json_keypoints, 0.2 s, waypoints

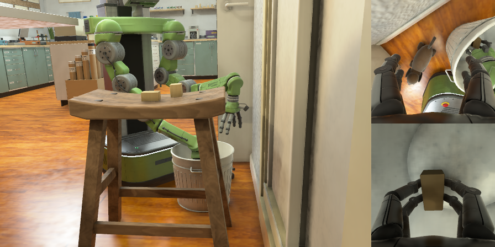R 482 32 50, 26 -12 -96, -47 85 -23, 34, tips 18 -25 146, 18 25 146, -18 25 146, -18 -25 146. L 431 293 333, -7 -2 -100, 28 -96 0, 126, tips 18 74 147, 18 -74 147, -18 -74 147, -18 74 147. Camera 1576 -891 778, -77 59 -24, 62 79 -4
{"right": {"points": [450.8, 46.3, 165.3, 494.6, 8.9, 56.6, 469.4, 54.9, 44.0], "thumb": [18.4, -25.1, 145.9], "index": [18.4, 24.9, 145.8], "middle": [-18.4, 25.0, 145.8], "ring": [-18.4, -25.0, 145.9]}, "left": {"points": [439.5, 295.7, 452.6, 451.3, 222.8, 333.1, 410.8, 363.2, 332.8], "thumb": [18.4, 74.0, 146.6], "index": [18.4, -74.1, 146.5], "middle": [-18.4, -74.0, 146.5], "ring": [-18.4, 74.1, 146.5]}}

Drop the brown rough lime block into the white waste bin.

{"right": {"points": [450.6, 46.0, 163.5, 490.9, 15.0, 53.1, 472.7, 48.3, 44.0], "thumb": [18.4, -8.0, 139.9], "index": [18.4, -0.1, 136.8], "middle": [-18.4, 0.0, 136.8], "ring": [-18.4, 0.1, 136.9]}, "left": {"points": [439.4, 295.4, 450.5, 451.1, 222.6, 330.9, 410.7, 363.0, 330.7]}}
